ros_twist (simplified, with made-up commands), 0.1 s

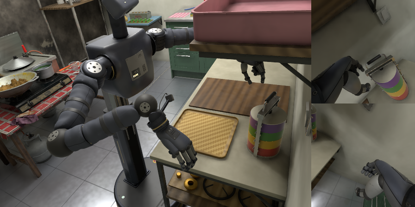R 538 -293 246, 0 0 -100, 100 0 0, 47, tips 15 16 124, 21 78 125, 4 79 125, -12 79 122, -28 81 109. L 618 200 308, 35 -8 -93, -93 11 -36, 25, tips 15 -19 125, 15 -74 126, 6 -43 74, -10 -41 66, -21 -39 60. Base. Camera 857 -732 833, -56 62 -55, 79 60 -14

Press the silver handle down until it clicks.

right_twist: {linear: {x: 0.000, y: 0.000, z: 0.000}, angular: {x: 0.00, y: 0.00, z: 0.00}}
right_gripper: {position: 0.048}
right_thumb: {thumb_x: 0.000, thumb_y: 0.000, thumb_z: 0.000}
right_index: {index_x: 0.000, index_y: 0.000, index_z: 0.000}
right_middle: {middle_x: 0.000, middle_y: 0.000, middle_z: 0.000}
right_ring: {ring_x: 0.000, ring_y: 0.000, ring_z: 0.000}
right_little: {little_x: 0.000, little_y: 0.000, little_z: 0.000}
left_twist: {linear: {x: -0.018, y: 0.013, z: 0.000}, angular: {x: 0.00, y: 0.00, z: 0.00}}
left_gripper: {position: 0.024}
left_thumb: {thumb_x: 0.000, thumb_y: 0.000, thumb_z: 0.000}
left_index: {index_x: 0.000, index_y: 0.000, index_z: 0.000}
left_middle: {middle_x: 0.000, middle_y: 0.000, middle_z: 0.000}
left_ring: {ring_x: 0.000, ring_y: 0.000, ring_z: 0.000}
left_little: {little_x: 0.000, little_y: 0.000, little_z: 0.000}
cmd_vel: {linear: {x: 0.000, y: 0.000}, angular: {z: 0.00}}
